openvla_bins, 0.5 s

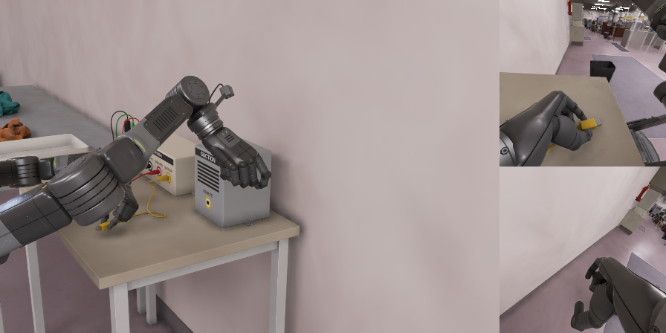R -7 43 1199, 14 86 49, 80 20 -57, 29, tips 15 16 107, 16 78 107, 7 44 74, -10 40 66, -22 39 59. L -408 164 1651, -43 87 -24, -76 -21 61, 7, tips 16 -30 124, 16 -59 126, 7 -44 66, -10 -41 59, -22 -41 54. Base. Camera 702, 2 -95 -31

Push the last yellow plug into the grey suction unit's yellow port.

128 128 128 128 128 128 79 128 128 128 128 128 128 128 128 128 128 128 128 128 128 128 133 114 126 129 86 115 0 128 128 128 128 128 128 128 128 128 128 128 128 128 128 128 128 128 128
